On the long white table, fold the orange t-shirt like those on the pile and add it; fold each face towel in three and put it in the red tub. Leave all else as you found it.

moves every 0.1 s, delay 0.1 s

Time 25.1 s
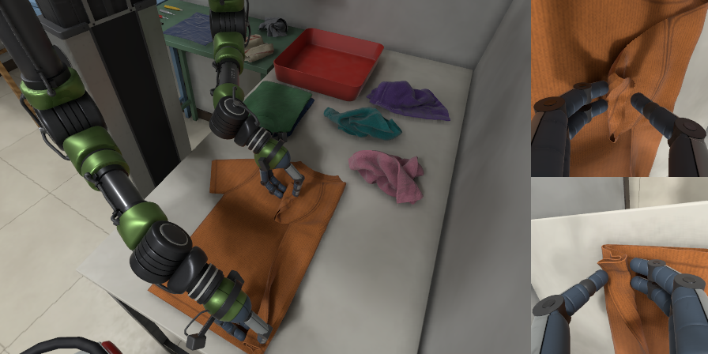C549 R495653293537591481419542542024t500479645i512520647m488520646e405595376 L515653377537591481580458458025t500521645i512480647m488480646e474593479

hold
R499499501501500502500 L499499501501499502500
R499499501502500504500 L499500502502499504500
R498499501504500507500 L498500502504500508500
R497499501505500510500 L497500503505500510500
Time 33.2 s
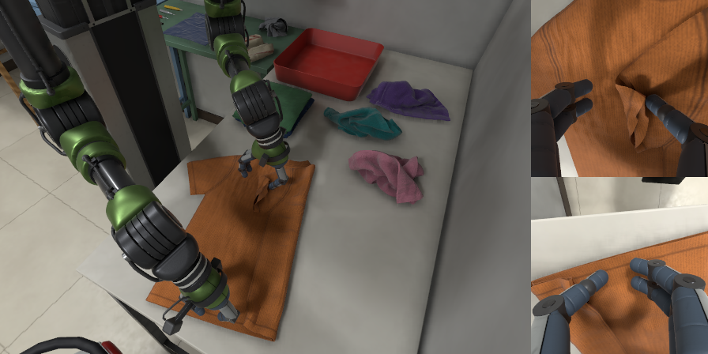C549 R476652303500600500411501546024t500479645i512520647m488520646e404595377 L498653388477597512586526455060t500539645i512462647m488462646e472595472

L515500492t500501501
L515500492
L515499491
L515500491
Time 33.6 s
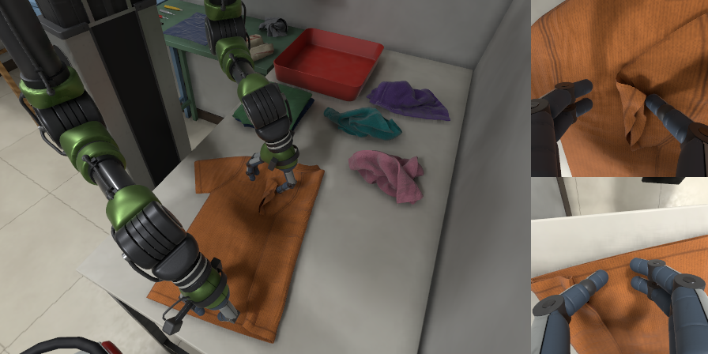C549 R476652303500600500411501546024t500479645i512520647m488520646e404595377 L503653385477597512586526455060t500539645i512462647m488462646e473595468

L515500491
L515500491
L515500491
L515500491
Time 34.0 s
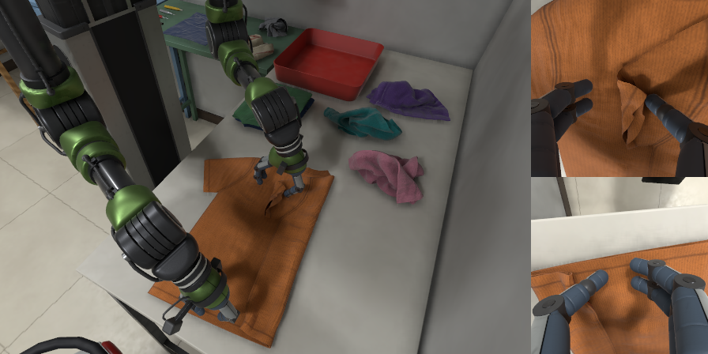C549 R476652303500600500411501546024t500479645i512520647m488520646e404595377 L508653382477597512586526456060t500539646i512462647m488462646e474595464

L515500491t500502500
L514500491
L513500491
L511500493
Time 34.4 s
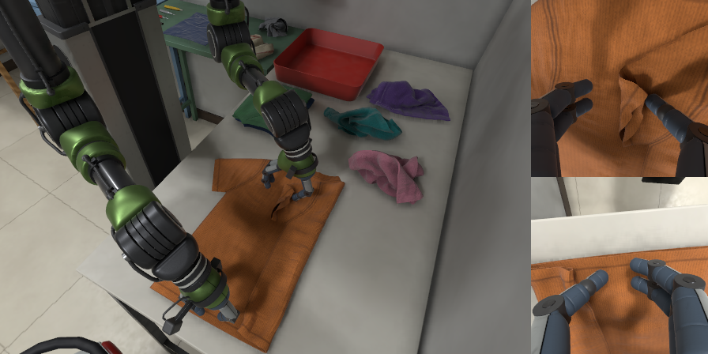C549 R476652303500600500411501546024t500479645i512520647m488520646e404595377 L513653378477597512586526456060t500539645i512462647m488462646e476595459

L509500494
L507500496
hold
hold
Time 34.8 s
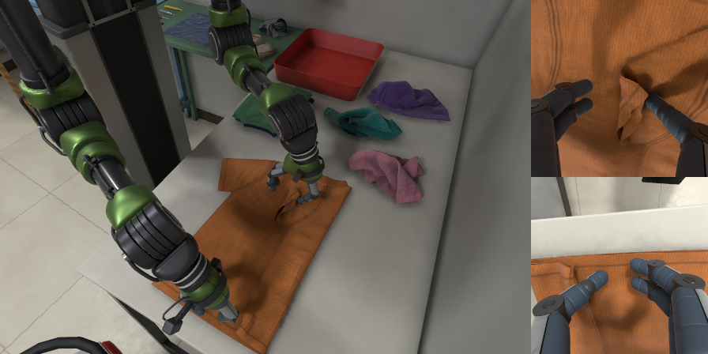C549 R476652303500600500411501546024t500479645i512520647m488520646e404595377 L516653376477597512586526456060t500539645i512462647m488462646e477595456

hold
Lt500502500
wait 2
R499498501t500497500i500503500m500503500 L500497500t500492500i500509500m500508500
R498496502 L499493500t500488500i500512500m500512500
R497494503 L499489500t500488500i500512500m500512500
R495492504 L499486501500500499500t500499500i500501500m500501500
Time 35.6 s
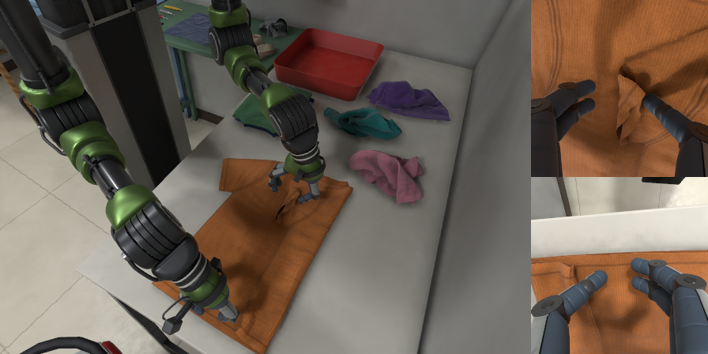C549 R475652303500600500411501546028t500477645i512522647m488522647e404595377 L516653376477597512586526456050t500534646i512468647m488467647e478595456

R493492506 L498484502499500498500t500492498i500507498m500506499
R491491507 L496482504t500497500i500504500m500503500
R488491509 L490481507498501497500t500491498i500507499m500507499
R485490510500501501500 L484480512498501496500t500484495i500513497m500513497
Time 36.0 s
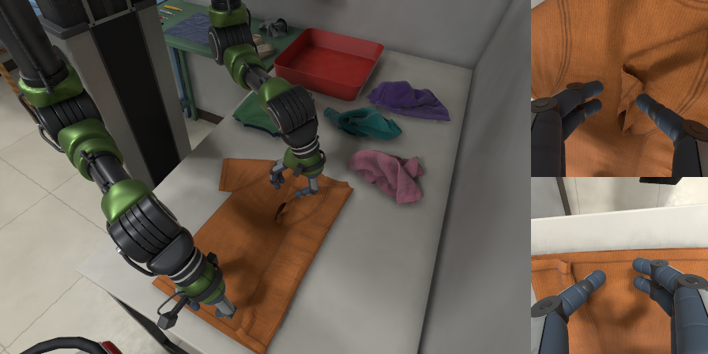C549 R474649304501600500411501546030t500476645i512523647m488523647e402595379 L516648376479597511586524455034t500526645i512475646m488474646e477595456

R482491511 L477481517497501495500t500498500i500502500m500502500
R481492512 L472483521496501494500t500493498i500507498m500507498
R480495513500501500500 L469488523496501494500t500508503i500494502m500495502
R480497514500502500500 L468493524496502494500
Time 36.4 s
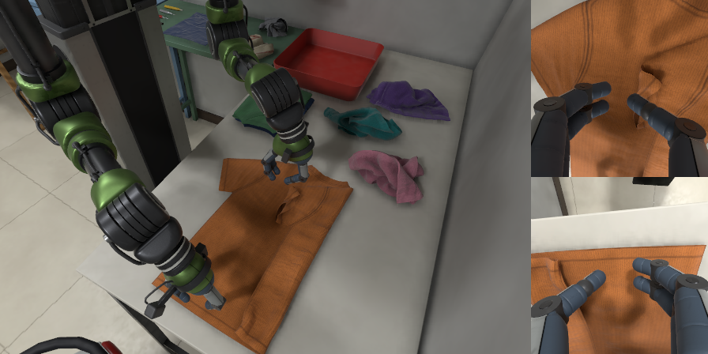C549 R468646307500600500412500547030t500476645i512523647m488523647e399595383 L510642380484598509587518454020t500518643i512482645m488481645e474595464

R479498514500503500500 L465497525496502493500
R479499514500503500500 L463500527496503493500
R479499515500503500500 L459501528496503493500
R479500516500503500500 L459502529496503493500
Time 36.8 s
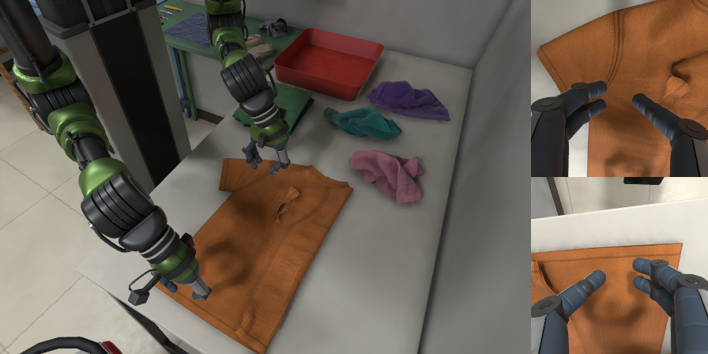C549 R462646312500600500413500549030t500476645i512523647m488523647e395593390 L499640388492600504587509451029t500523645i512478647m488478647e472594478

R480499514 L461502527497503494500
R485500510500502500500 L466503524498502496500
L477502517
hold
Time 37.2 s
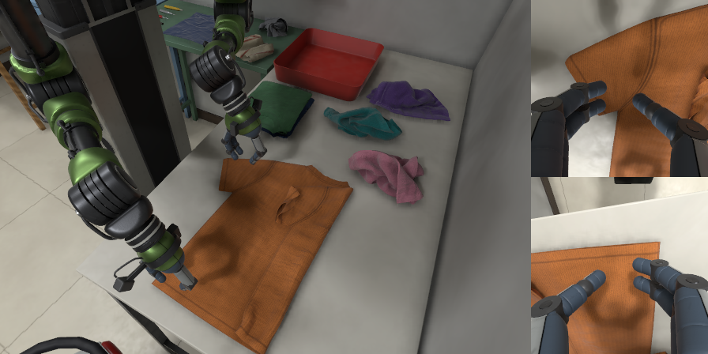C549 R455645316500600500414500552030t500476645i512523647m488523647e391591396 L486641397499600501586501448029t500524645i512477647m488477647e478590491

hold
hold
hold
hold
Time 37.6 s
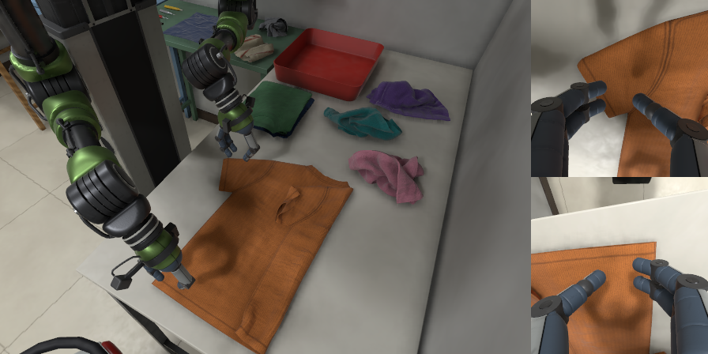C549 R455646316500600500415500552030t500476645i512523647m488523647e391591397 L483641399500600501585500448029t500524645i512477647m488477647e480589493

L499500500
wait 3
L500500500 B495500500
B483500500
B469500500
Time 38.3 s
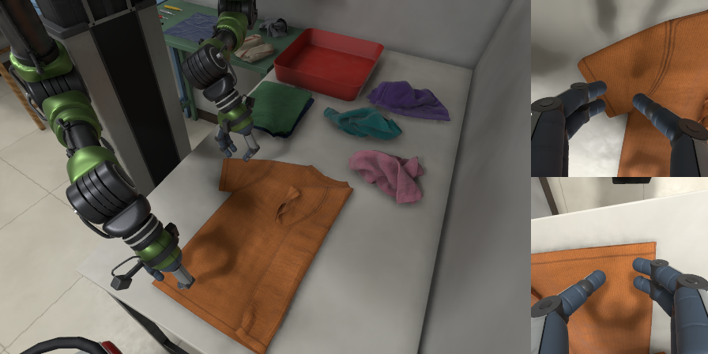C549 R455646317500600500415500552030t500476645i512523647m488523647e391591397 L483641399500600501585501448029t500524645i512477647m488477647e480590493

L496499503 B462500500
B466500500
B481500500
hold
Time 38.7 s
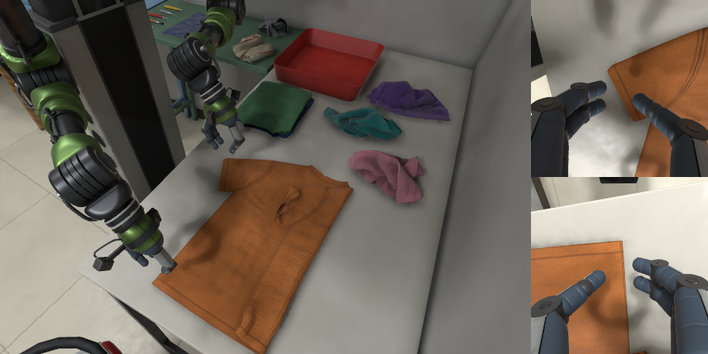C549 R443645326500600500415501552030t500476645i512523647m488523647e380591406 L472641408500600500585500448029t500524645i512477647m488477647e470589502

hold
hold
hold
hold
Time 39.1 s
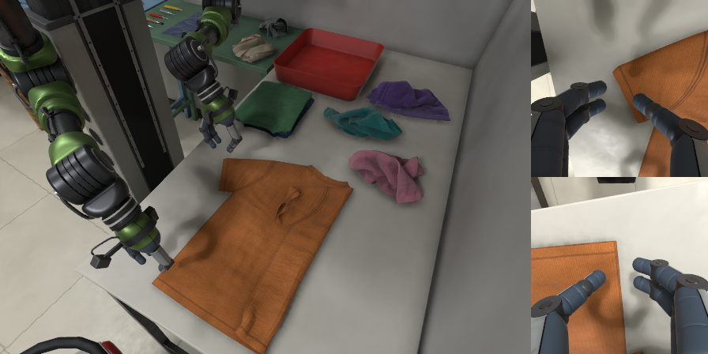C549 R444646325500600500415500552030t500476645i512523647m488523647e380591406 L472642407499600501585501448029t500524645i512477647m488477647e468590502

hold
hold
hold
hold
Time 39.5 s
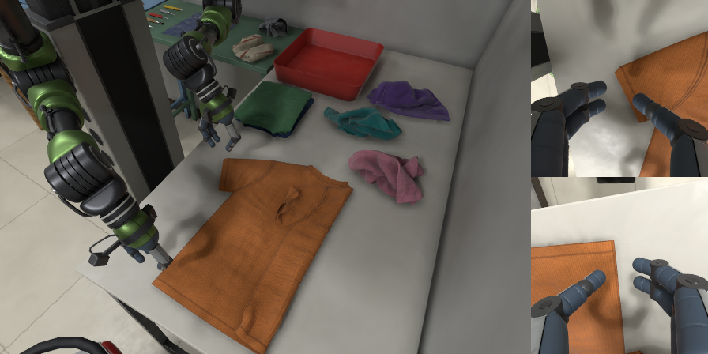C549 R443645326500600500415500552030t500476645i512523647m488523647e379591406 L471641408500600500585500448029t500524645i512477647m488477647e469589502

hold
hold
hold
R501503499 L501504500
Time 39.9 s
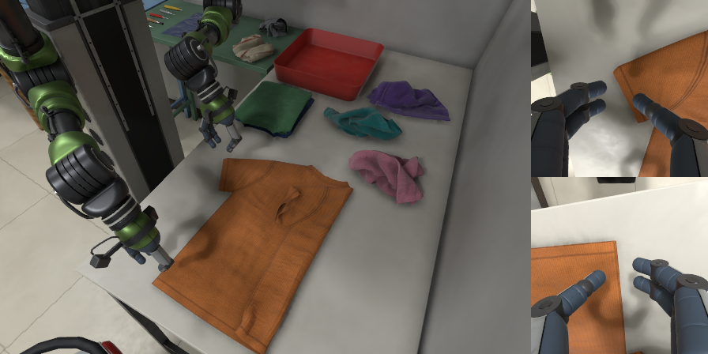C549 R443646326500600500415500552030t500476645i512523647m488523647e379591406 L472642408500600501585501448029t500524645i512477647m488477647e469590502

R504507497 L503510499
R507512495 L506517497
R509514494 L508521495
R510516493 L509524495
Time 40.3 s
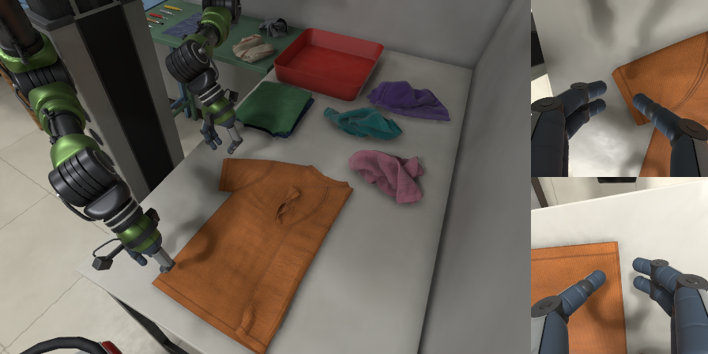C549 R444648325500600500415500552030t500476645i512523647m488523647e380592405 L472644408500600501585501448029t500524645i512477647m488477647e468590502

R510516493 L509524495499500500500
R509515494 L508522496
R508512495 L507518497
R505508497 L504511498
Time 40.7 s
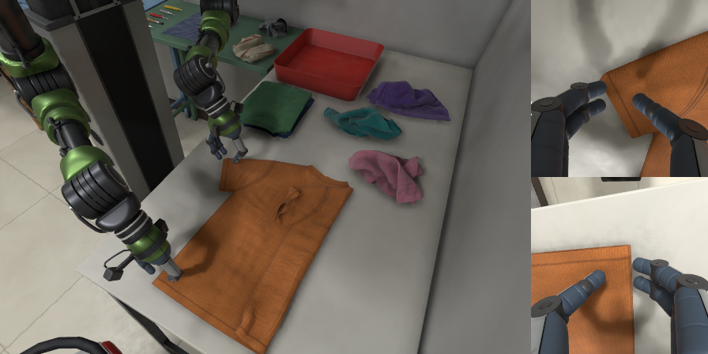C549 R448653323500600500415500552030t500476645i512523647m488523647e382593401 L475652406499600500585501448029t500524645i512477647m488477647e466590501

hold
L500501500
hold
hold
L500501501
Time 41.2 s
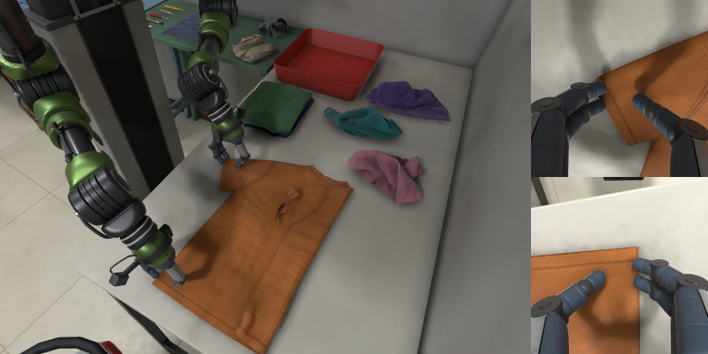C549 R449655322500600500415500552030t500476645i512523647m488523647e383593400 L477655405500600500585500448029t500524645i512477647m488477647e465590500

R500501501
L500502501
R499502501 L499502500
R499502500 L499503500
R499502500 L499503500
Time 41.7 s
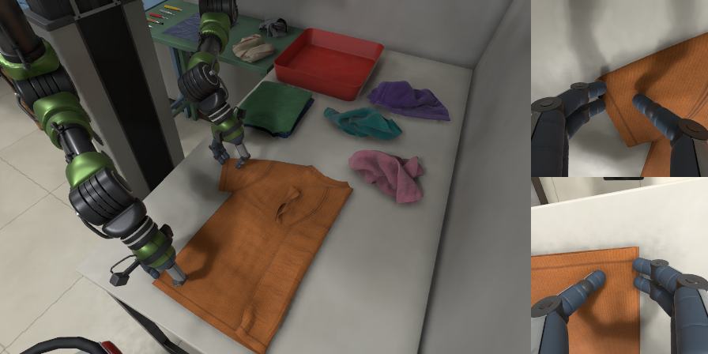C549 R449655322500600500415500552030t500476645i512523647m488523647e383593400 L477655405500600500585500448029t500524645i512477647m488477647e465590500

R500502500 L500503501
R500502500 L500503501
R500502500
hold
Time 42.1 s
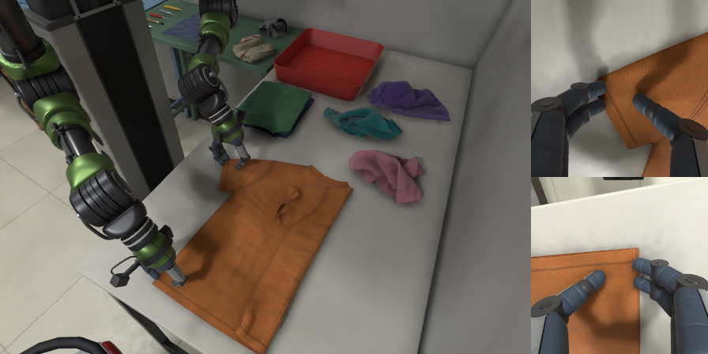C549 R449656322500600500415500552030t500476645i512523647m488523647e383593400 L477656405500600500585500448029t500524645i512477647m488477646e465590500

hold
hold
R500501500t500504500i500495500m500495500 L501501500t500496500i500505500m500504500
R502501499 L502502499
R503502498t500504500i500495500 L503502498m500504500
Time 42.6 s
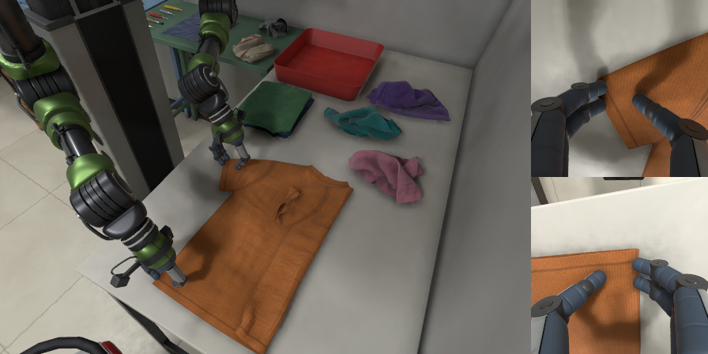C549 R449656322500600500415500552027t500477645i512521647m488521646e383593400 L477656405499600500585500448027t500522645i512479647m488479646e465590500

R504501498t500504500i500495500m500495500 L504501498t500496500i500505500m500504500
R504501498t500504500i500495500m500495500 L504501498t500496500i500504500m500504500
R505502498t500504500i500495500 L505502497i500504501
R505502497t500504500i500495500m500495500 L505502497t500497501i500504501m500504501
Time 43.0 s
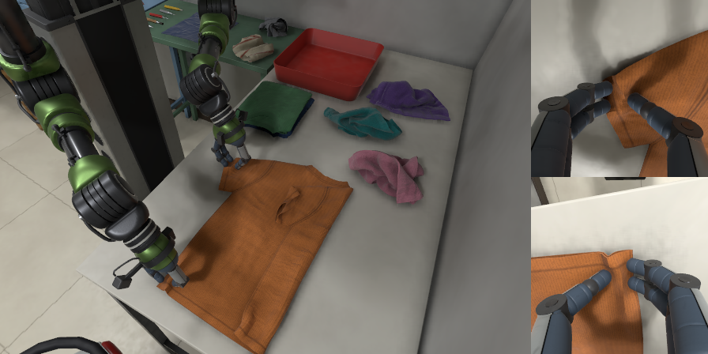C549 R450656321500600500415500552016t500483645i512515647m488516646e383593399 L478656405499600500585500448016t500517645i512484646m488484646e464591499

R505502497t500503501i500495500m500496500 L505501497t500497501i500504500
Rt500503501i500495500m500496500 L504502498t500497501i500505500m500504501
Rt500503501i500496500m500496500 Lt500496500i500505500m500505500
Rt500504500i500495500m500496500 Lt500495500i500505500m500505500
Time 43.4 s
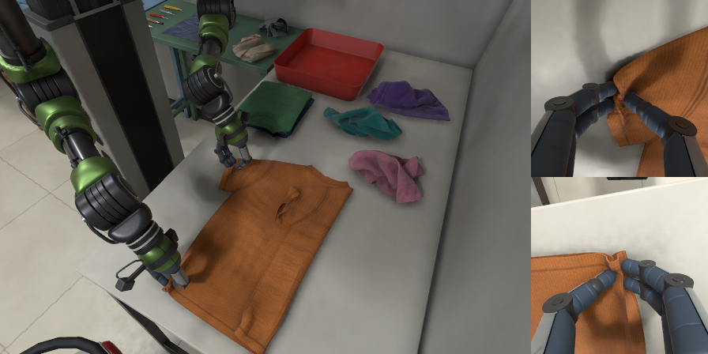C549 R452656320500600500415500552006t500488645i512510646m488511646e384594397 L479656404499600500585500448007t500513645i512489647m488488646e464591498

Rt500504500i500495500m500496500 L501501500i500505500m500505500
Rt500504500i500495500m500495500 Lt500496500i500505500m500504500
Rt500504500i500495500m500495500 L500502500t500495500i500505500m500505500
Rt500499500i500494500m500495500 Lt500495500i500505500m500505500
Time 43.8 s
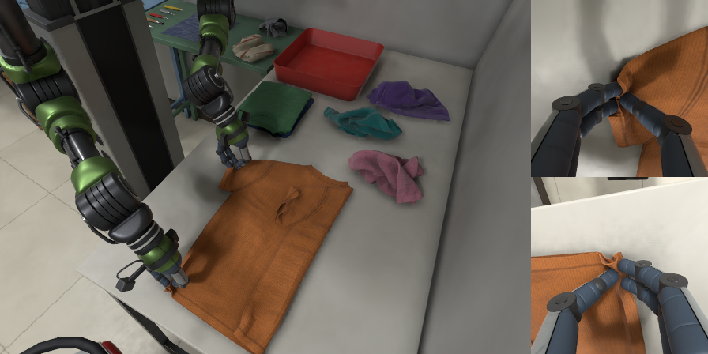C549 R452656320500600499415501552000t500491646i512507647m488508647e384594397 L480656403499600500585500448000t500509645i512494647m488492646e464591498

Ri500493500m500494500 Lt500495500i500506500m500505500
Rt500500499i500494499m500493499 L500502501t500500499i500502499m500505500
R500502500t500505498i500497498m500497498 L500502500t500496498i500504498m500503499
Rt500510497i500495497m500495497 L500502500t500491496i500507496m500506497
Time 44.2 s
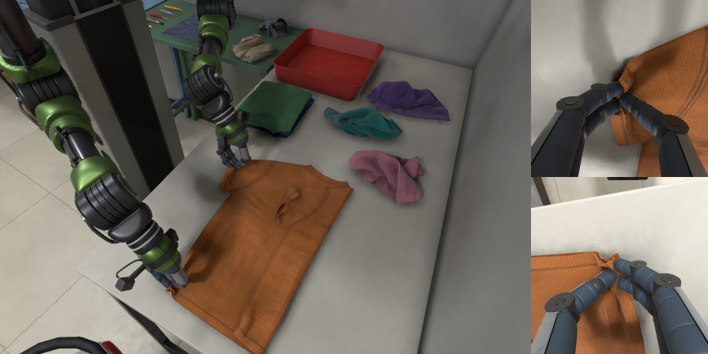C549 R452656320500600499415500552000t500488646i512503648m488504647e384594397 L479656404500600500585500448000t500509646i512495648m488495647e464591498

Rt500514495i500492496m500493496 Lt500486495i500510496m500508496
Rt500513495i500491496m500492496 Lt500485494i500511496m500510496
hold
Li500511495
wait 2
